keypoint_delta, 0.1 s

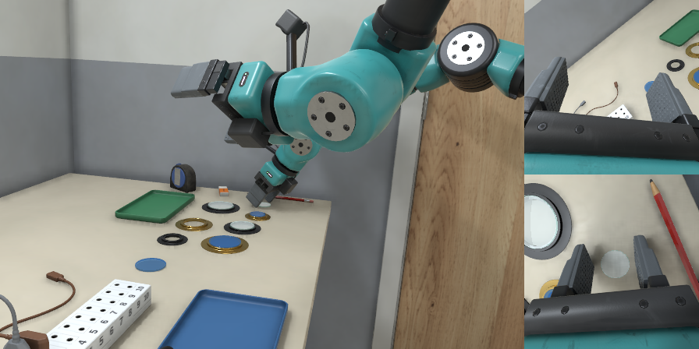R 15 312 1104, -48 82 30, 55 1 84, 49. L -58 55 586, -77 13 62, 57 58 59, 94. Camera 333, 1 23 97, 100 -6 0

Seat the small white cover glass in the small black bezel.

R500500500509501514491500486 L500500500
